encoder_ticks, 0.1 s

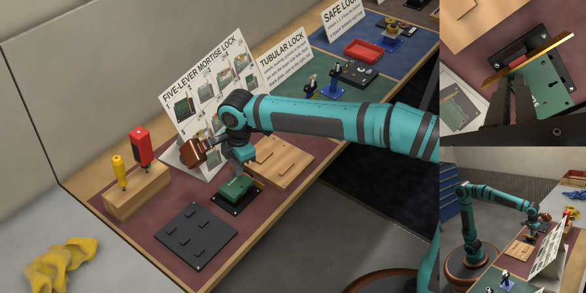R joints -8 1 104 0 75 -59, 651 86 67, 0 0 -100, -92 39 0, 8. Base. Camera 143 780 1014, 45 -55 -70, -79 -62 -3
1954,2056,3235,2050,2900,1379,8,0,0,2048

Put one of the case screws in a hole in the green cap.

1954,2056,3237,2050,2899,1379,20,0,0,2048
